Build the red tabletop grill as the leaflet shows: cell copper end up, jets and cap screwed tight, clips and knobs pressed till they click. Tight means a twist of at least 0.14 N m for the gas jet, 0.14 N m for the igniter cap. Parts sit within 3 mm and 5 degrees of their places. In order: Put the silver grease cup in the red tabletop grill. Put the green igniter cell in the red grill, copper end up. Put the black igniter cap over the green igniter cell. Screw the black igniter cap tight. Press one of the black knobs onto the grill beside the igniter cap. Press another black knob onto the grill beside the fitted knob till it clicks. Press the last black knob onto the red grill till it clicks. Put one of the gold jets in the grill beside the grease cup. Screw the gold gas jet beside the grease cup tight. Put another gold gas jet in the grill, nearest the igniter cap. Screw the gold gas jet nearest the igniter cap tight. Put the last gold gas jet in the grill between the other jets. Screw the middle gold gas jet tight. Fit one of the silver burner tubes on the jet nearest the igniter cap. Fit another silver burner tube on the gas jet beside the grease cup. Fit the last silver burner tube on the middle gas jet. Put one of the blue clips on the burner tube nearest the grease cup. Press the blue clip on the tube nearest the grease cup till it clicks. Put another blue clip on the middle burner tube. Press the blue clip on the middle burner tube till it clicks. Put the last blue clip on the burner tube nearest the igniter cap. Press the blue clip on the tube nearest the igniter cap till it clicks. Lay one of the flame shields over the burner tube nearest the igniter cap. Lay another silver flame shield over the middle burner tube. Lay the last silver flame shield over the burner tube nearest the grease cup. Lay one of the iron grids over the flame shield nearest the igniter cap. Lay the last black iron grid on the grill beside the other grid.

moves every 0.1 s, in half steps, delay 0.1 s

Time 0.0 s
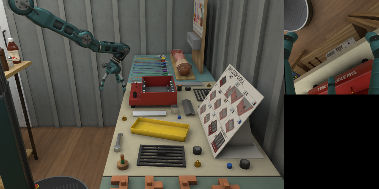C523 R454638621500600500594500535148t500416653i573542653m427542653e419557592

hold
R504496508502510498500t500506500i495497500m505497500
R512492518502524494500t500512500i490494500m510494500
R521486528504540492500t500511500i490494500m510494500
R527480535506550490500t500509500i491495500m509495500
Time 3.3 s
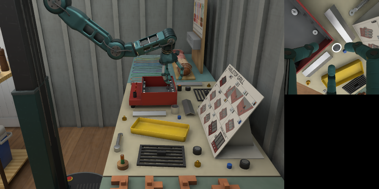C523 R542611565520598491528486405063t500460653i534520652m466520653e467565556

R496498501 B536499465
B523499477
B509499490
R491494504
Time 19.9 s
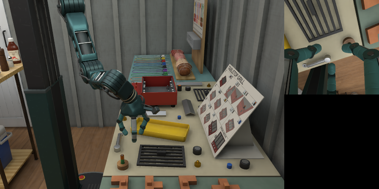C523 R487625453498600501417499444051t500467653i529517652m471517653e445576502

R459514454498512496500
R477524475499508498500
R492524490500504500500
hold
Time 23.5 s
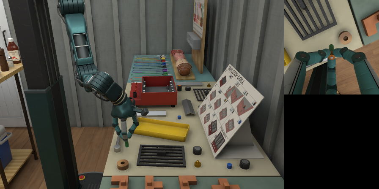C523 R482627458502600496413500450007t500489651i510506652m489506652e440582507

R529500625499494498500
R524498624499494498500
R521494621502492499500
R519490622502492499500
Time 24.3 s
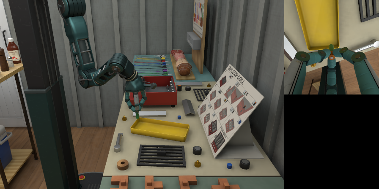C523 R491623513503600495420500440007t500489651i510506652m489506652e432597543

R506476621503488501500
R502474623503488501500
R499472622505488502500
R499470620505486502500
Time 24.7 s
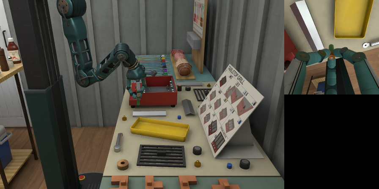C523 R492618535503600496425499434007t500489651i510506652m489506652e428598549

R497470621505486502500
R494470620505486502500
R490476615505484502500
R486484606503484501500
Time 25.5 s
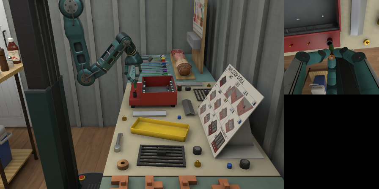C523 R487615577501600499439499421007t500488651i510506652m490506652e425598554

R500524500i466482471m535481469
Ri466482471m535481469
Ri466482471m535481469
Ri466482471m535481469
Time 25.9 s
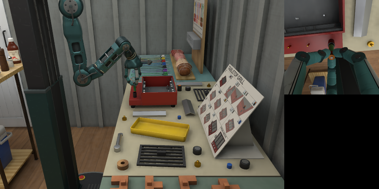C523 R487618577501600499439500421007t500488651i510506652m490506652e422598553

R500502500499500503500i466483471m535481469
R500508500498500505500i466483471m535481469
R500516500499500509500i466483471m535481469
R502518499499500507500i466483471m535481469
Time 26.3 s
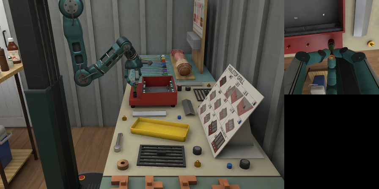C523 R487620577499600498439498421007t500488651i510506652m490506652e423598554

R502514499t500524485i466483471m535481469
R501506502i466483471m535481469
Ri466483471m535481469
Ri466483472m535481469
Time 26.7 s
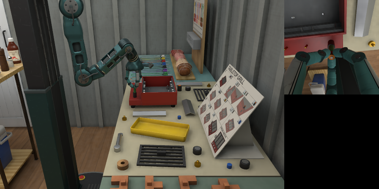C523 R487622577496600498439496421007t500488651i510506652m490506652e423598554

Ri466483472m535481469
R500502500i466483471m535481468
R500512500i466483471m535481468
R500522500i466483471m535481468
R500526500i466483471m535481469
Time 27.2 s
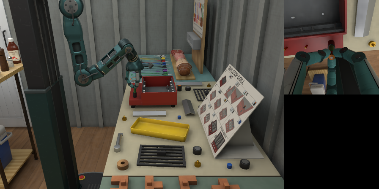C523 R487623577496600498439496421007t500488651i510506652m490506652e423598554

R500522500i466483471m535481469
R500516500i466483471m535481469
R500512500i466483471m535481469
Ri466483471m535481469
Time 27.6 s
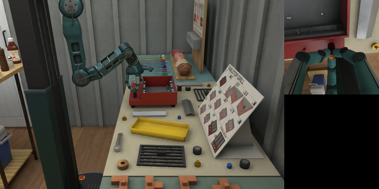C523 R487628577496600498439496421007t500488651i510506652m490506652e420598553

Ri466483472m535481469
Ri466483472m535481469
Ri466483472m535481469
Rt500519489i473487480m528485478
Rt500507497i490495495m511494494
Rt500499500i501500500m499500500
Rt500499500
Rt500498500i501501500m499501500
Rt500498499i501501499m499501499
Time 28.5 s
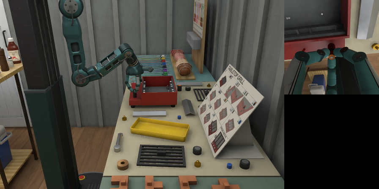C523 R487628577496600498439496421012t500486652i512507652m487507653e420598553

Rt500494500i505503500m495503500
Rt500493501i507504500m493504500
Rt500495501i505503500m495503500
hold
R500498500
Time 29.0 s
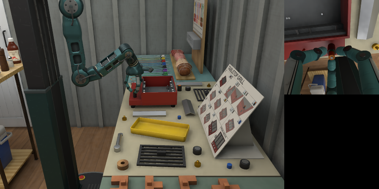C523 R487628577496600498439496421025t500479652i518510652m482511652e420598553

R500482500
R500460500
R503442501500496500500
R507438506500488500500
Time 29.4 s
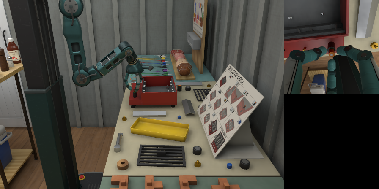C523 R487623577496600498439496420026t500479652i518511652m481511652e424598554

R523454525500470500500
R542476548500452500500
R557496567500444500500
R563506578502442499500
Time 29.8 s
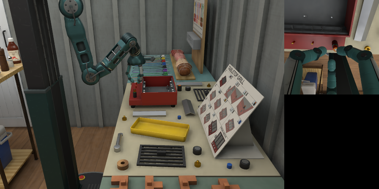C523 R493615584498600497461496408026t500479652i518511652m481511652e439596558

R564510579503446501500
R558508575503452501500
R550508566504460498500
R538506554504468498500
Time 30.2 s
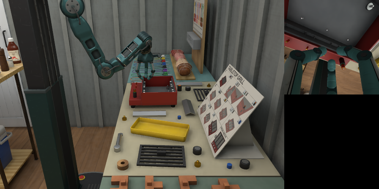C523 R505617600498600497498497400026t500479652i518511652m481511652e453590566

R521504530502480499500
hold
R500500500502500499500
hold
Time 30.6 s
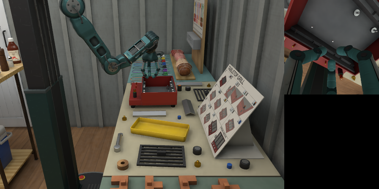C523 R510618606499600497510498401026t500479652i518511652m481511652e457588568

B501500500
B508500500
B522500500
B537500500
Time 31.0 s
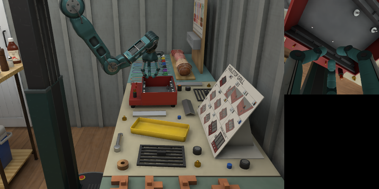C523 R511617606499600498509498400026t500479652i518511652m481511652e460589567

B549500500
R513506499 B557500499
B560500499
B557500500
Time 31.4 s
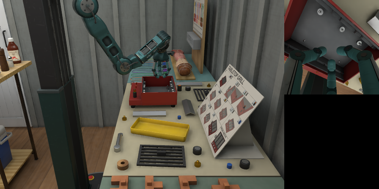C523 R529617604499600498509498400026t500479652i518511652m481511652e476589566

B549500500
B538500500
B523500500
hold
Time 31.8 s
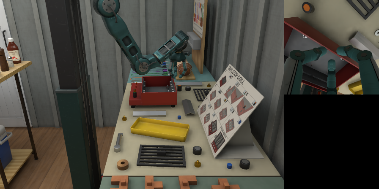C523 R552618603498600498509498400026t500479652i518511652m481511652e499589565

hold
hold
hold
hold
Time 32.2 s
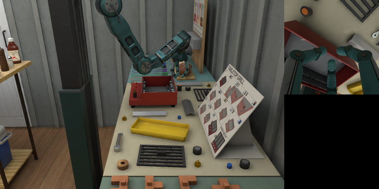C523 R551617603499600498509498400026t500479652i518511652m481511652e499589565

hold
R518510527500484500500t500495500i505503500m496502500
R529518557500466500500t500491500i508505500m492504500
R537524582502452499500
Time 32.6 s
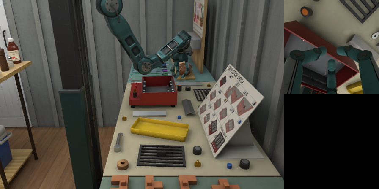C523 R553618605499600498513498401028t500478652i519511652m481511652e501588566

R542530589504448498500
R538534584504448498500t500498500
R525534574504452498500
R500538556502458499500
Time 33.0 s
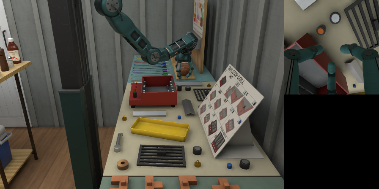C523 R561625622499600499547499412044t500470652i526515652m474515652e512577577

R480542539502464499500
R478544520502478499500
R488538507502490499500
R496522500
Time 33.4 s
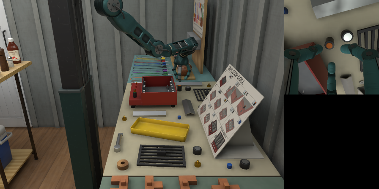C523 R559633631500600499568500426045t500469652i526515652m474515652e516571583

R500508500
R502500499
hold
hold
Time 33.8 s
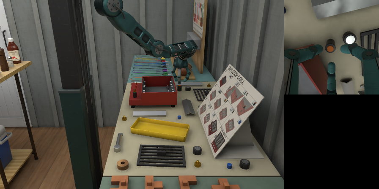C523 R559636631500600500569500427045t500469652i526515652m474515652e516571584

hold
R496522500m501500500
R494542500t500506498i493496498m508496497
R496544500t500502500i499499500m502499500
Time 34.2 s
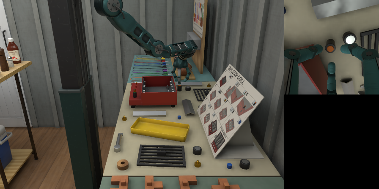C523 R559637631500600500568500427045t500469652i526515652m474515652e516571584

R501532502t500504499i495497499m505497499
R500524500t500510497i488493495m512493495
R500516500t500501500i498499500m502499500
R500508500t500496502i504502502m495503502
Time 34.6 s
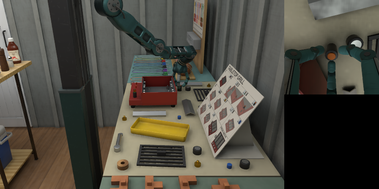C523 R558645631500600500568500427030t500475651i520512650m481511650e517569585

Ri507504504m492505504
Ri505503502m495503502
R500500500
Rt500503500i497498500m503498500
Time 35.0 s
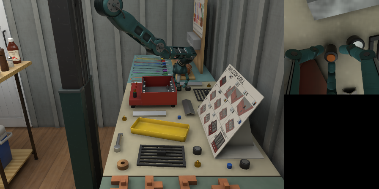C523 R558646631500600500568500427040t500472653i524514653m476514653e517569585

Rt500509500i494496500m505497500
Rt500508500i495497500m505497500
Ri495497500m505497500
Rt500504500i495497500m505497500
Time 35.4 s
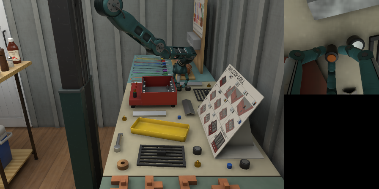C523 R558646631500600500568500427029t500479653i520512653m479512653e517569585

Rt500507497i491495496m509495496
Rt500515493i481489489m519489489
Rt500519490i476486485m524486485
R500496500t500515492i480488488m520488488
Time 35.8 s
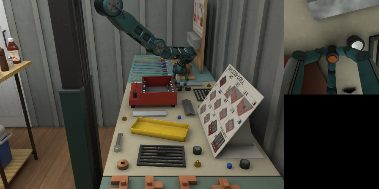C523 R558646631500600500568500427022t500482652i517510652m483510652e517569585

R500478500t500514493i481489489m519489489
R502456499502498499500
R509436501502490495500
R519432499503482488500
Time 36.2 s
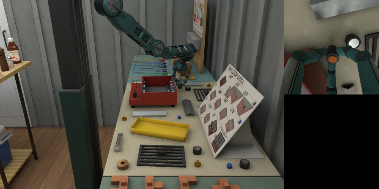C523 R559640631501600501569500428022t500483652i517510652m483510652e516571584

R540444492505468476500
R561466481508456468500
R572484470510450463500
R573496458510448461500
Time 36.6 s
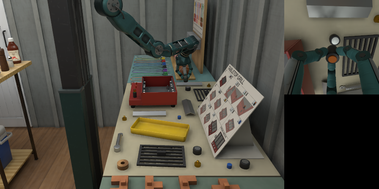C523 R569630629518598508584489448022t500483652i517510652m483510652e516572582

R568500450507448460500
R564500447505448461500
R561498444503450462500
R558494441501450462500
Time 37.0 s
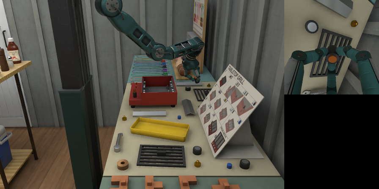C523 R583630619539589524592466480022t500483652i517510652m483510652e517574576

R551486437500450465500
R546480435499448466500
R543470432496448465500
R535464429494448466500
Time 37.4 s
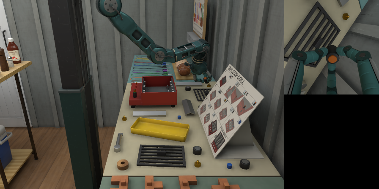C523 R594626606548578541581443513022t500483652i517510652m483510652e518576567

R527458430493450468500
R521456432490452472500
R516456441490458476500
R512462451490466481500
